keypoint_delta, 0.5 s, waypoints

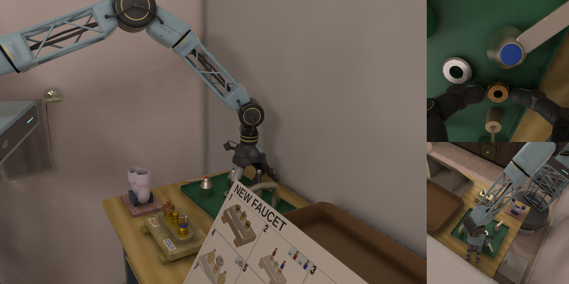R 112 639 1191, -1 100 0, 68 0 73, 35, tips 0 -31 158, 30 125 156, 0 28 160, -30 122 159. Camera 1453, 0 36 93, 100 1 0

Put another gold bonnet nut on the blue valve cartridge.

R500500500510500511490500489t500504499i500499501m500495499r500502498
